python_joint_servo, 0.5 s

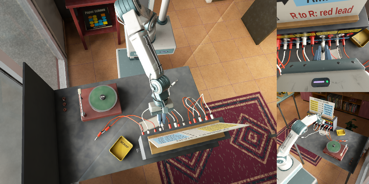R joints 39 38 52 97 -52 29 31, 706 -8 144, 57 8 -82, 12 -99 -1, 11. Torso joints 393. Camera 882 -194 1020, -37 9 -93, 12 99 5
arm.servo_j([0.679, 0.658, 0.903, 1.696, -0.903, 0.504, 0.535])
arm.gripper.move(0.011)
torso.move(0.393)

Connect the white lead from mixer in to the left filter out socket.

arm.servo_j([0.650, 0.688, 0.894, 1.643, -0.903, 0.527, 0.522])
arm.gripper.move(0.000)
